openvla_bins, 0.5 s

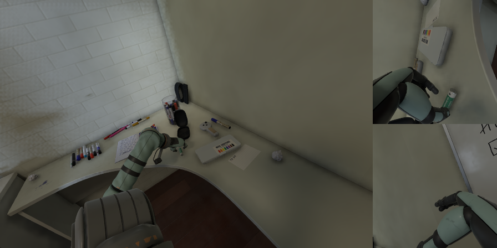R 348 72 58, -40 -19 90, 71 -68 17, 81, tips 13 -10 103, 18 89 104, 3 90 105. L -31 123 702, 8 49 87, -94 32 -10, 18, tips 12 -18 104, 13 -60 105, 5 -37 62. Camera 507, -24 -80 -55

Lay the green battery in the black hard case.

128 128 128 128 128 128 255 128 128 128 128 128 128 128 128 128 131 141 138 128 128 128 36 128 126 128 128 130 128 127 128 128
